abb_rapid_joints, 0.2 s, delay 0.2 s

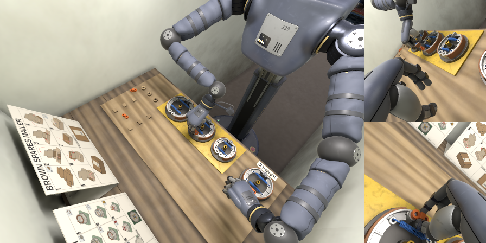R joints 63 24 -105 111 17 -83 101, 456 -28 72, 6 -1 -100, 100 0 6, 3, tips 16 33 124, 16 57 126, 6 45 63, -10 43 56, -22 42 51. L joints 55 33 -41 46 98 -103 -113, 565 272 144, 1 -24 -97, 44 87 -21, 31, tips 15 -24 124, 24 -70 125, 7 -70 126, -10 -40 66, -22 -39 60. Torso joints 786. Base. Camera 806 239 800, -39 -40 -83, -75 66 3
T_ROB_R: MoveAbsJ [63.5,24.0,-104.7,110.8,16.7,-82.8,101.3], vmax, fine, tool0;
T_ROB_R: g_MoveTo 3.4;
T_ROB_R: Set_thumb [15.8,32.8,124.4];
T_ROB_R: Set_index [15.9,57.2,125.6];
T_ROB_R: Set_middle [6.3,45.3,63.1];
T_ROB_R: Set_ring [-9.9,43.1,56.0];
T_ROB_R: Set_little [-21.9,41.7,50.7];
T_ROB_L: MoveAbsJ [55.1,32.9,-40.8,46.0,98.2,-102.7,-112.7], vmax, fine, tool0;
T_ROB_L: g_MoveTo 31.3;
T_ROB_L: Set_thumb [15.4,-23.6,124.3];
T_ROB_L: Set_index [23.7,-69.7,125.3];
T_ROB_L: Set_middle [6.8,-70.1,125.7];
T_ROB_L: Set_ring [-9.8,-40.2,65.8];
T_ROB_L: Set_little [-21.6,-39.1,59.7];
Set_torso [785.9];
Set_base [0.0,0.0,0.0];

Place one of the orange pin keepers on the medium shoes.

T_ROB_R: MoveAbsJ [63.4,24.0,-104.7,110.8,16.6,-82.7,101.4], vmax, fine, tool0;
T_ROB_R: g_MoveTo 11.9;
T_ROB_R: Set_thumb [15.7,28.0,124.5];
T_ROB_R: Set_index [14.9,66.0,125.6];
T_ROB_R: Set_middle [6.3,44.4,68.1];
T_ROB_R: Set_ring [-9.9,41.0,59.0];
T_ROB_R: Set_little [-21.9,40.7,54.7];
T_ROB_L: g_MoveTo 31.2;
T_ROB_L: Set_thumb [15.5,-23.5,124.3];
T_ROB_L: Set_index [23.6,-69.1,125.3];
T_ROB_L: Set_middle [6.8,-70.2,125.6];
T_ROB_L: Set_ring [-9.8,-40.2,65.1];
T_ROB_L: Set_little [-21.4,-39.1,59.7];
